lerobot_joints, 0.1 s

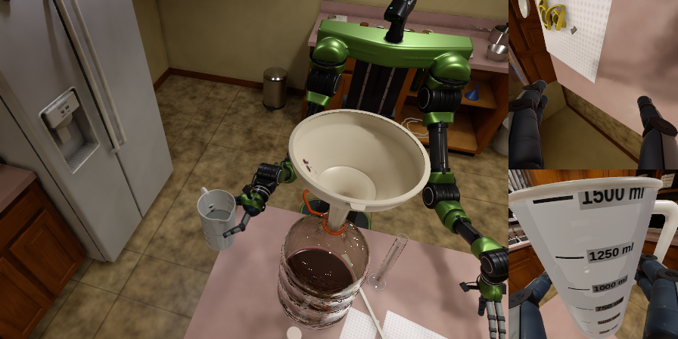R joints 12 28 104 9 -49 89, 769 -430 1236, 69 -71 -15, -71 -70 1, 97, tips 0 -57 145, 12 58 147, -12 56 147. L joints 18 41 71 -13 -109 -19, 749 461 1008, 63 22 -74, -77 10 -63, 126, tips 0 75 145, 12 -74 147, -12 -74 147. Torso joints 638. Camera 1332 -153 2114, -66 -19 -72, -29 96 0
{"right_j1.pos": 11.9, "right_j2.pos": 28.4, "right_j3.pos": 104.2, "right_j4.pos": 8.8, "right_j5.pos": -49.5, "right_j6.pos": 88.8, "right_grip.pos": 77, "right_thumb_x.pos": 0.0, "right_thumb_y.pos": -57.4, "right_thumb_z.pos": 145.4, "right_index_x.pos": 11.5, "right_index_y.pos": 57.9, "right_index_z.pos": 146.7, "right_middle_x.pos": -11.5, "right_middle_y.pos": 56.5, "right_middle_z.pos": 146.8, "left_j1.pos": 17.8, "left_j2.pos": 41.4, "left_j3.pos": 71.4, "left_j4.pos": -13.4, "left_j5.pos": -108.6, "left_j6.pos": -18.9, "left_grip.pos": 100, "left_thumb_x.pos": 0.0, "left_thumb_y.pos": 75.2, "left_thumb_z.pos": 145.4, "left_index_x.pos": 11.5, "left_index_y.pos": -74.1, "left_index_z.pos": 146.5, "left_middle_x.pos": -11.5, "left_middle_y.pos": -74.1, "left_middle_z.pos": 146.5, "t1.pos": 637.7}

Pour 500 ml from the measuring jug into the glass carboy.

{"right_j1.pos": 14.1, "right_j2.pos": 36.8, "right_j3.pos": 103.8, "right_j4.pos": 16.1, "right_j5.pos": -57.7, "right_j6.pos": 84.6, "right_grip.pos": 66, "right_thumb_x.pos": 0.0, "right_thumb_y.pos": -30.9, "right_thumb_z.pos": 145.6, "right_index_x.pos": 11.5, "right_index_y.pos": 34.9, "right_index_z.pos": 146.9, "right_middle_x.pos": -11.5, "right_middle_y.pos": 34.6, "right_middle_z.pos": 146.8, "left_j1.pos": 17.9, "left_j2.pos": 41.3, "left_j3.pos": 71.6, "left_j4.pos": -13.4, "left_j5.pos": -108.6, "left_j6.pos": -18.9, "left_grip.pos": 100, "left_thumb_x.pos": 0.0, "left_thumb_y.pos": 75.2, "left_thumb_z.pos": 145.4, "left_index_x.pos": 11.5, "left_index_y.pos": -74.1, "left_index_z.pos": 146.5, "left_middle_x.pos": -11.5, "left_middle_y.pos": -74.1, "left_middle_z.pos": 146.5, "t1.pos": 638.0}
